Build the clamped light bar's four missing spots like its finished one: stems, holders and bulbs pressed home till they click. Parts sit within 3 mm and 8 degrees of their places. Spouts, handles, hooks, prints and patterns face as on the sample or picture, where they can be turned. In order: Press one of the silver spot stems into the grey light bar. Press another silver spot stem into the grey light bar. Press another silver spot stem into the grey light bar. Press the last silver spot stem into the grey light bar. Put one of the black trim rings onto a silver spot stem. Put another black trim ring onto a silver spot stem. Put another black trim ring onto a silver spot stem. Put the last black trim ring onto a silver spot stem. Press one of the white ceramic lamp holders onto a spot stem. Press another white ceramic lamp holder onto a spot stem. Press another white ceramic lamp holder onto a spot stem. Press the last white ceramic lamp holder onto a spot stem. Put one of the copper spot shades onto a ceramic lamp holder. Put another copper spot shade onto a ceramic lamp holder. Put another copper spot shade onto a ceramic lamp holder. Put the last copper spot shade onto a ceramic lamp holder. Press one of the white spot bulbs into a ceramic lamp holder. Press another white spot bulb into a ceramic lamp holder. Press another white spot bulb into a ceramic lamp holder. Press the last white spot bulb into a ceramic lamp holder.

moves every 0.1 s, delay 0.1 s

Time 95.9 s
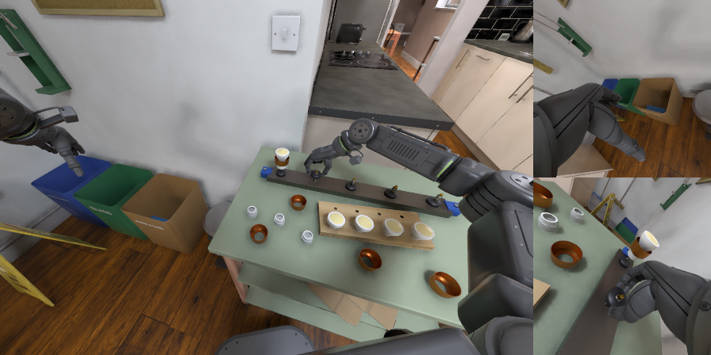C544 R544608365498600499407499536029t513517604i520559605m505559605r492536547l482535542e605563295 L388567333500600500560500420081t513510603i518411604m503410605r489410602l476412586e375528243 E491544

R500507499t501509499i500496500m500496499
R500506499
R500506499
R500507499r500500501
R500507499
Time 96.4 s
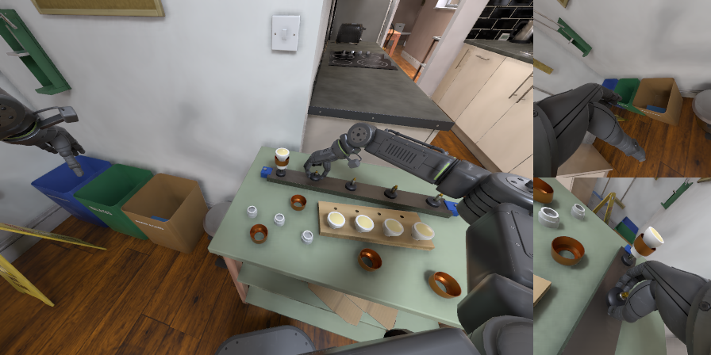C544 R544611365498600499407499536029t513517604i521559606m504559605r492536547l482535542e604564295 L388567333500600500560500420081t513510603i518411604m503410605r489410602l476412586e375528243 E491544

R500507499
R500506499
R500506499
hold
R500502499
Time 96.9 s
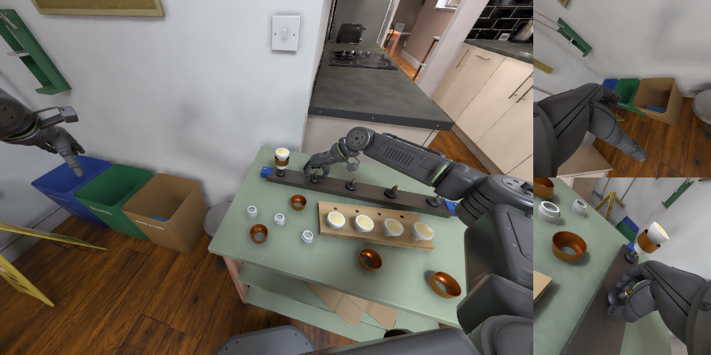C544 R544614365498600499407499536029t513517604i521559606m504559605r492536548l482535542e604565295 L388567333500600500560500420081t513510603i518411604m503410605r489410602l476412586e375528243 E491544

hold
Rt500511498i499495499
Rt500512498m501495499r500501499
hold
Rt500506499i499497499m500497499r499500500
R500500499t500499500i500501500m499500500r500499501
R500499499m499501500
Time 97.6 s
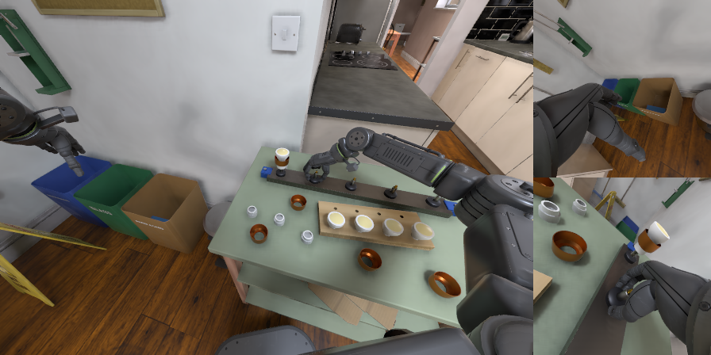C544 R544614365498600499407499536029t513517604i521559605m505559605r492536547l482535542e604565296 L388567334500600500560500420081t513510603i518411604m503410605r489410602l476412586e376528243 E491544

Rt500498500i500502500m500502500
Rt500498500i500502500m500503500
Rt500497500i500504500m500504500
Rt500493500i500509500m500508500r500499502l500499503
Rt500495500i499507500r500497503
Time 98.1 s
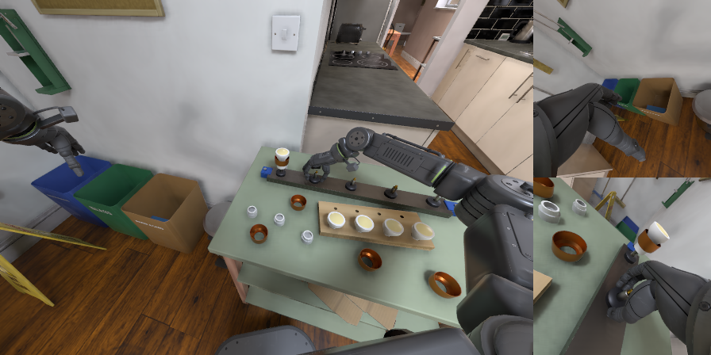C544 R544614365498600499407499536037t513513604i521563606m504563606r492535548l482535543e604565295 L388567333500600500560500420081t513510603i518411604m503410605r489410602l476412586e376528243 E491544

Rm501504500r500499505l500499505
hold
R500498499r500500502
R500491499r500500502l500500501
R500481499l500500501
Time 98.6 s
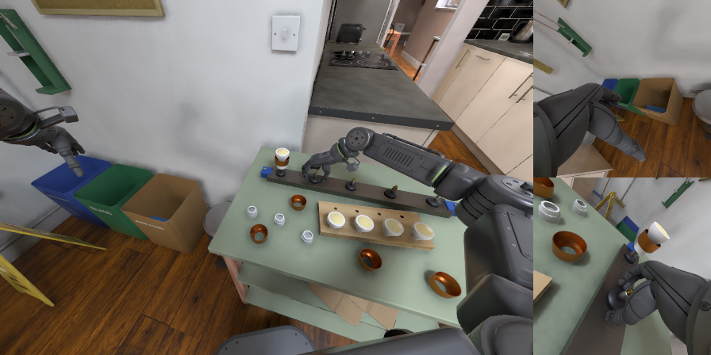C544 R544614365498600499407499536047t513509604i520569606m505569606r492534553l482533548e604565295 L388567333500600500560500420081t513510603i518411604m503410605r489410602l476412586e376528243 E491544

R501467499r500500502l501499502
R500455500e500481503
R496444503
R490438508
R480440517
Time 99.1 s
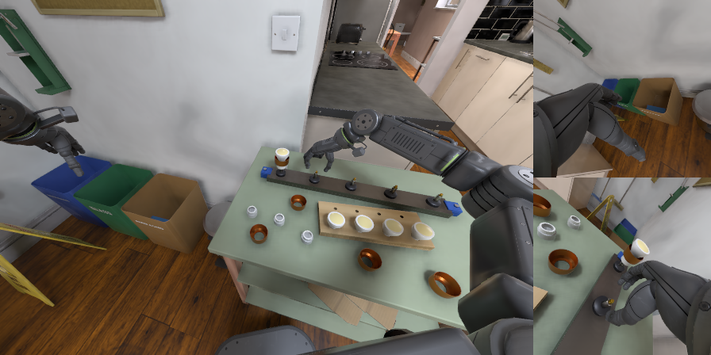C544 R543599366498600499407499536047t513509604i520569606m505569606r492534555l482532550e605560296 L388567333500600500560500420081t513510603i518411604m503410605r489410602l476412586e375528243 E491544

R470447525
R460465533500500499500
R454484538501500499500
R454508539
R458528536
